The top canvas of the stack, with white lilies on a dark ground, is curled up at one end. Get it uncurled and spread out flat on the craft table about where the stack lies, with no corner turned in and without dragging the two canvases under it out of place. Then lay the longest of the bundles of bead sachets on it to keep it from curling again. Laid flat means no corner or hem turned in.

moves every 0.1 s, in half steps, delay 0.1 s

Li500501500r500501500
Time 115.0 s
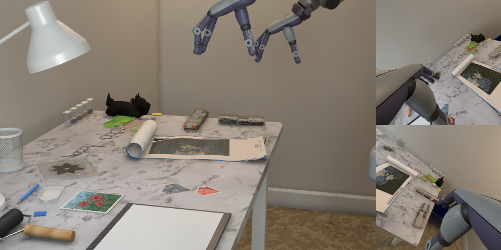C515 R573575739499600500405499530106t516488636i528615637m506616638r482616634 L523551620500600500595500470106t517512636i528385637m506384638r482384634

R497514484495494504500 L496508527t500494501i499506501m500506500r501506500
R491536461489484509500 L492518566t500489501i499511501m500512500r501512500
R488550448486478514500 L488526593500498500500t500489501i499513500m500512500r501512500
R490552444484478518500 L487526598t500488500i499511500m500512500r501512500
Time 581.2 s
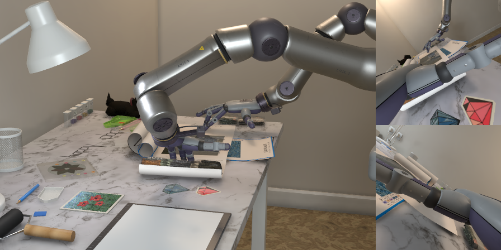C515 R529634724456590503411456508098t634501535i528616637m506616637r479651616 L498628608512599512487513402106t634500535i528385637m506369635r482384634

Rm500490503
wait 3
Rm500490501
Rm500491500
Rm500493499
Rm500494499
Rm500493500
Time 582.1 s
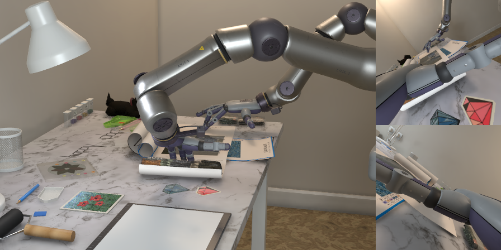C515 R529634724456590504411456508098t634501535i529616637m505616637r479651616 L498628608512599512487513402106t634500535i528385637m506369635r482384634

Rm500496501
Rm500498501
Rm500499501
hold
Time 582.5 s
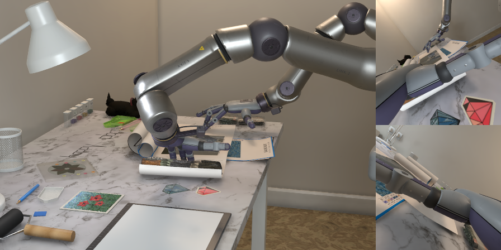C515 R529634724456590503411456509099t634501535i529617637m505617637r479651616 L498628609512599512487513402106t634500535i528385637m506369635r482384634

hold
Rm500497502
Rm500495502
Rm500493503
Rm500491503
Rm500490503
Rm500489502
Rm500489501
Rm500490500
Rm500492500
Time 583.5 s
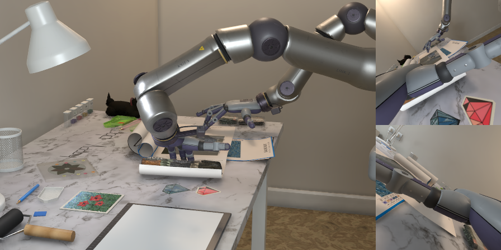C515 R529634724456590504411456508098t634501535i528616637m505616638r479651616 L498628608512599512487513402106t634500535i528385637m506369635r482384634

Rm500492500
Rm500492500
hold
Rm500492501
Rm500497501
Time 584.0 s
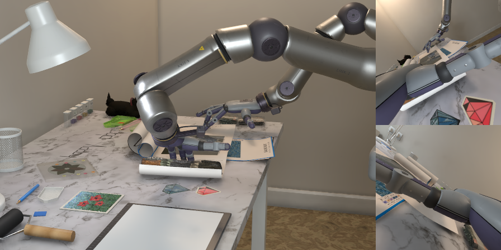C515 R529634724456590503411456509098t634501535i529616637m506616637r479651616 L498628608512599512487513402106t634500535i528385637m505369635r482384634

Rm500499501
Rm500499501
Rm500498502
Rm500496503
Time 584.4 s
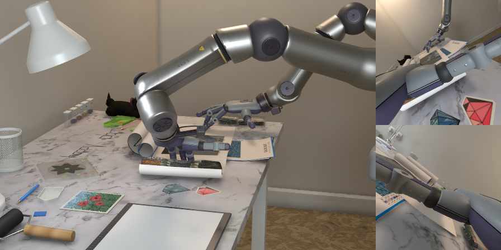C515 R529634724456590504411456509100t634501535i529616637m505618638r479651616 L498628608512599512487513402106t634500535i528385637m506369635r482384634

Rm500494503
Rm500492503
Rm500489502
Rm500489501
Rm500491500
Rm500493500
Rm500493500
Rm500494500
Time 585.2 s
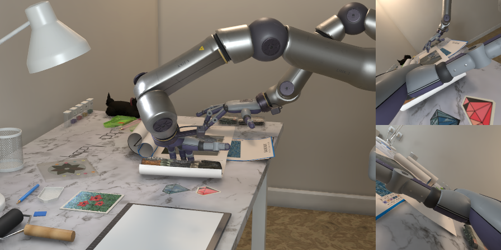C515 R529634724456590503411456509099t634501535i529616637m506617638r479651616 L498628608512599512487513402106t634500535i528385637m506369635r482384634

Rm500497500
Rm500498501
Rm500498501
hold
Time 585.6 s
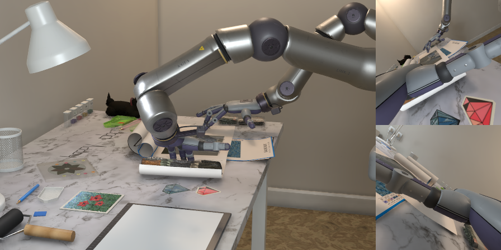C515 R529634724456590503411456509100t634501535i529617636m505618637r479651616 L498628609512599512487513402106t634500535i528385637m506369635r482384634

hold
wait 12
L501498492500496500500
L502496483500494500500
L502494480500492500500
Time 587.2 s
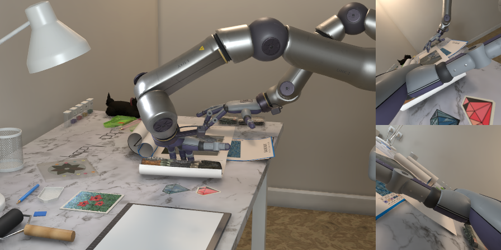C515 R529634724456590503411456509100t634501535i529617636m506618637r479651616 L498628607511599512489513401106t634500535i528385637m506369635r482383634

L502496483500490500500
L502498483500490500500
L502500483500490500500
L503500485500490500500
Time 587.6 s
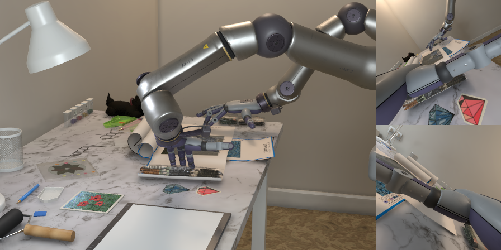C515 R529634724456590503411456509100t634501535i529617636m505618637r479651616 L498627604510599513496514401106t634500535i528385637m506369635r482383634

L503502487500490500500
L502502493
hold
hold
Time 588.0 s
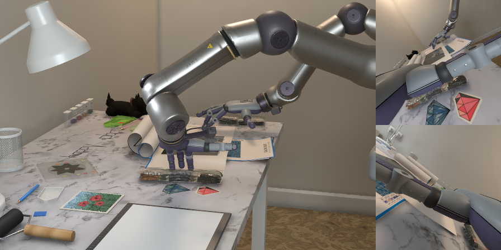C515 R529634724456590503411456509100t634501535i529617636m506619637r479651616 L499627601510599514501514401106t634500535i528385637m505369635r482382634

L503500497499494498500
L507500496499486498500
L509500495500482500500
L509502495500484500500
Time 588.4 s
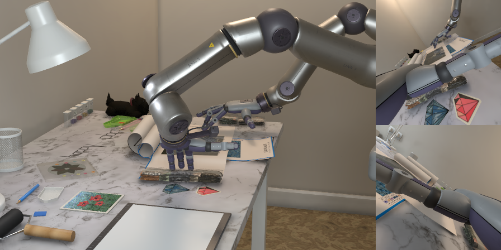C515 R529634724456590503411456509100t634501535i529617636m505618637r479651616 L500627601509599514508513401106t634500535i528385637m505369635r482382633

L507502496500486500500
L507502499500486500500
L504500499
L502500499
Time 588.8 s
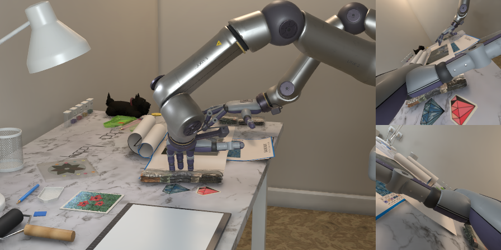C515 R529634724456590503411456509100t634501535i529617636m506619637r479651616 L501627600507599515518514403106t634500535i528385637m505369635r482382633

hold
hold
hold
hold
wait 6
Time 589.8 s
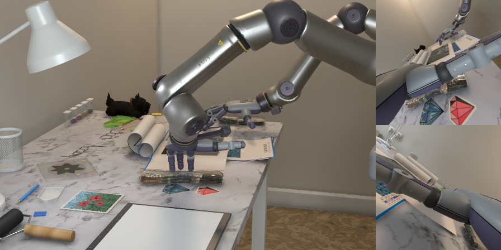C515 R529634724456590503411456509100t634501535i529617636m505619637r479651616 L501627600507599515518514403106t634500535i528385637m506369635r482382633

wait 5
L498500501500502500500
L495498504500506500500
L493498504499510498500
L493498504499512498500
L494498505500512500500
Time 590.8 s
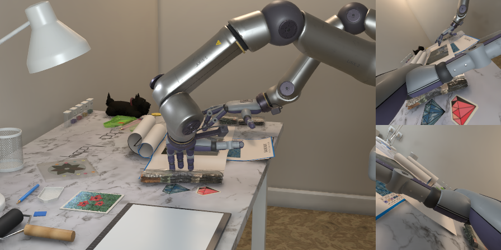C515 R529634724456590503411456509100t634501535i529617636m505619637r479651616 L500627601508599515513513402106t634500535i528385637m506369635r482383634

L495498507500512500500
L495498507500510500500
L495498507500508500500
L495498507500508500500
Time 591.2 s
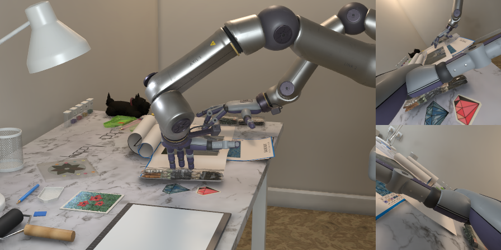C515 R529634724456590503411456509100t634501535i529617636m505619637r479651616 L500626602510599514505514401106t634500535i528385637m505369635r482383634

L496498508500506500500
hold
hold
hold
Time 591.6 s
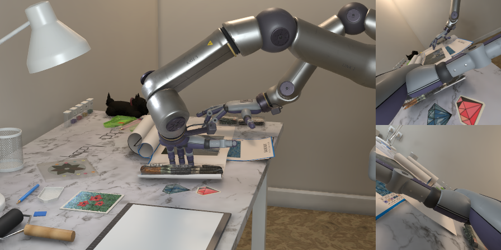C515 R529634724456590503411456509100t634501535i529617636m505619637r479651616 L499626603510599514501514401106t634500535i528385637m506369635r482384634

hold
hold
hold
hold
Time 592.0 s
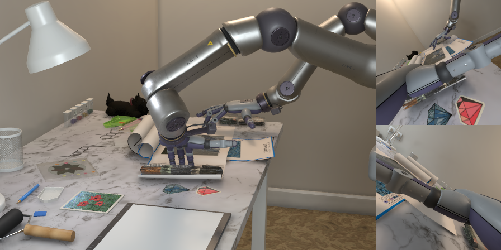C515 R529634724456590503411456509100t634501535i529617636m506619637r479651616 L499626603510599514501514401106t634500535i528385637m505369635r482384634

L499504506500498500500
L500508510500496500500
L504510507500494500500
L503508500500494500500
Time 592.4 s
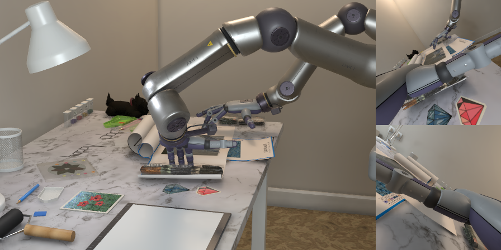C515 R529634724456590503411456509100t634501535i529617636m505619637r479651616 L499627605510599514503514401106t634500535i528385637m505369635r482384634

L505504493500492500500
L504500489500490500500
L504498486500488500500
L503498485500488500500
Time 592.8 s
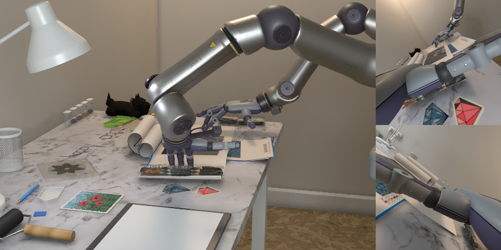C515 R529634724456590503411456509100t634501535i529617636m505619637r479651616 L500628603509599514510514401106t634500535i528385637m506369635r482383634

L504498486500490500500
L503500487500492500500
L500500490
L499500493
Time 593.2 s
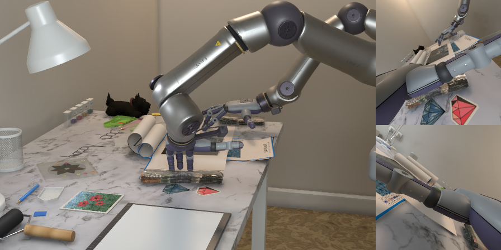C515 R529634724456590503411456509100t634501535i529617636m505619637r479651616 L501628600508599515517514402106t634500535i528385637m505369635r482383634

hold
hold
hold
hold
hold
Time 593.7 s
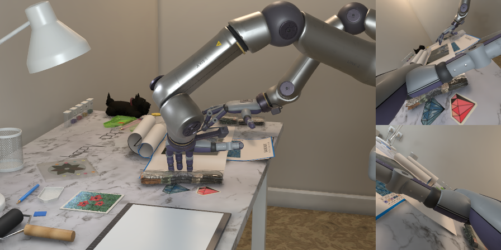C515 R529634724456590503411456509100t634501535i529617636m505619637r479651616 L501627600508599515517514402106t634500535i528385637m505369635r482383634

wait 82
L498500501500502500500
L498498504500504500500
L498498504500506500500
L497498505500506500500
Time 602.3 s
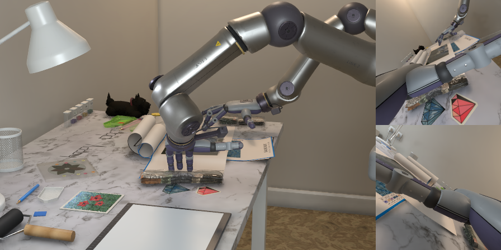C515 R529634724456590503411456509100t634501535i529617636m506619637r479651616 L500627600508599515515514402106t634499535i528385637m505369635r482383634

L496498508500506500500
L498498510500506500500
L498496510500506500500
L498496510500506500500
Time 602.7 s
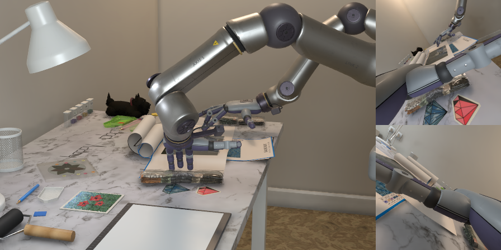C515 R529634724456590503411456509100t634501535i529617636m506619637r479651616 L500627602509599515510514401106t634500535i528385637m506369635r482384634

hold
hold
hold
hold
L501486507494500499500
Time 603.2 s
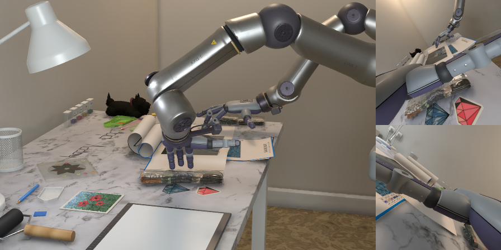C515 R529634724456590503411456509100t634501535i529617636m506619637r479651616 L500626603509599514508514401106t634500535i528385637m505369635r482384634

L500470516487500500500
L500452518479500499500
L500442516470500498500
L497438513467502498500
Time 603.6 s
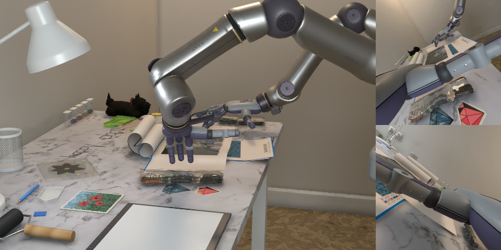C515 R529634724456590503411456509100t634501535i529617636m506619637r479651616 L500619605509600502508502400106t634500535i528385637m505369635r482384634

L496440508467504498500
L499450506470504498500
L498460504473504499500
L497478503482504500500
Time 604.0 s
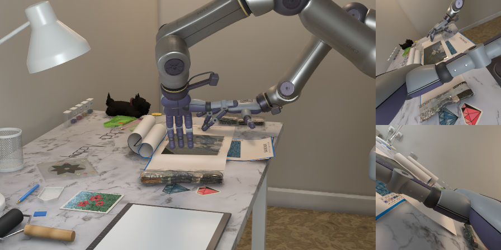C515 R529634724456590503411456509100t634501535i529617636m506619637r479651616 L500607606510597479506479402106t634500535i528385637m506369635r482384634

hold
L500500500500500500500
hold
hold
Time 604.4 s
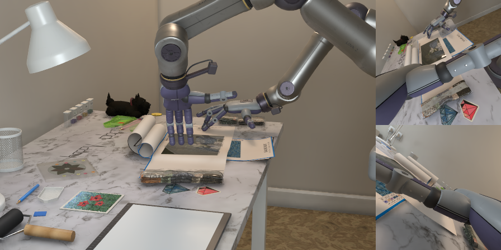C515 R529634724456590503411456509100t634501535i529617636m506619637r479651616 L499605606510596474505473404106t634500535i528385637m506369635r482384634

R503506500 L504496499
R503500500 L510492497
R503494500 L517486496
R502490499 L522480495
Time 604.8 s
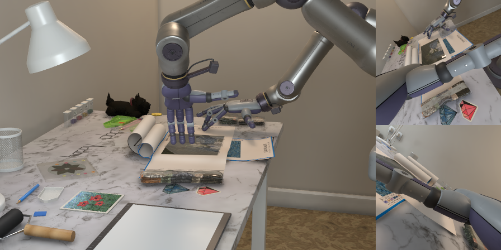C515 R530634724457590503410457509100t634501535i529617637m505618637r479651616 L501603605510596474505474404106t634500535i528385637m505369635r482384634

R502486499 L528474493
R500482500 L531472490
R500472500 L532472492
R503462500 L535470492
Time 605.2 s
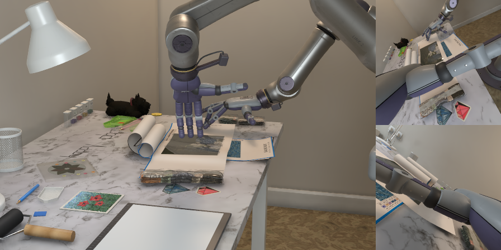C515 R530631724458591503410458509098t634501535i528615637m506616638r479651616 L507598604510596474505474404106t634500535i528385637m505369635r482384634

R511442501 L534470491
R526428500 L534472491
R544420500 L532472492
R560426500 L528474493
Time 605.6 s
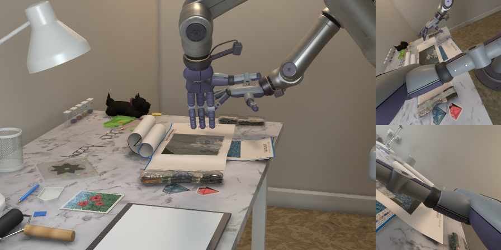C515 R534617724458591503410458509098t634501535i528615637m506616638r479651616 L514591602510596474505474404106t634500535i528385637m505369635r482384634

R575436500 L525478493
R587448499 L521482494
R584462498 L515486496
R570476497 L510492497
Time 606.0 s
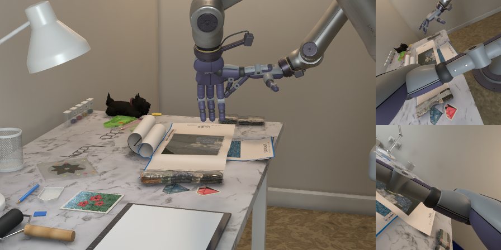C515 R551604724457590503410457509098t634501535i528615637m506616638r479651616 L519587600510596474505474404106t634500535i528385637m505369635r482384634

R543488499 L506494498
hold
R501502502
hold
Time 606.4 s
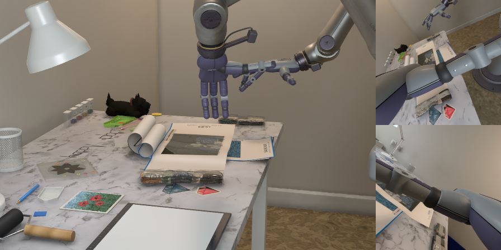C515 R558602723458591503410458509098t634501535i528615637m505616638r479651616 L520586600510596474505474404106t634500535i528385637m506369635r482384634

hold
hold
hold
hold
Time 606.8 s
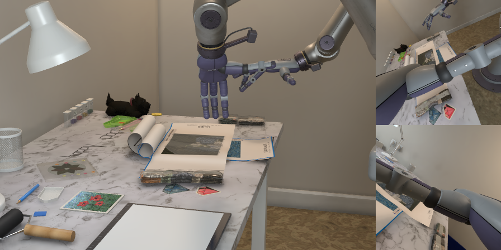C515 R559602723458591503410458509098t634501535i528615637m505616638r479651616 L520586600510596474505474404106t634500535i528385637m505369635r482384634

hold
hold
hold
hold
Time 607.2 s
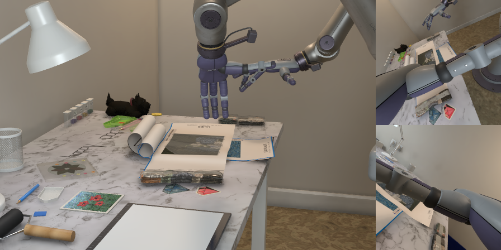C515 R559602723458591503410458509098t634501535i528615637m505616638r479651616 L520586600510596474505474404106t634500535i528385637m505369635r482384634

hold
hold
hold
hold
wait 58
done
